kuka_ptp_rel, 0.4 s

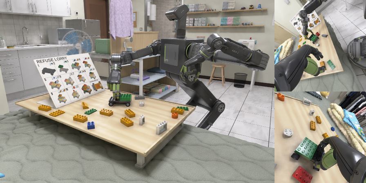R joints 76 6 -74 69 71 -61 0, 555 105 170, 1 -1 -100, 51 86 0, 58, tips 15 11 124, 24 83 125, 6 83 125, -10 43 56, -22 42 51. L joints 104 118 -80 133 120 -79 -31, 236 363 285, -1 0 -100, -65 76 0, 29, tips 15 -25 124, 23 -69 126, 6 -69 125, -10 -40 66, -21 -39 59. Torso joints 303. Base. Camera 965 1145 529, -44 -85 -29, -89 46 0

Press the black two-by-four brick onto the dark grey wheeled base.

R: PTP_REL {A1 -0.32, A2 0.08, A3 -0.25, A4 0.20, A5 -0.54, A6 0.31, A7 0.10}
R: GRIP(43.0)
L: GRIP(29.2)
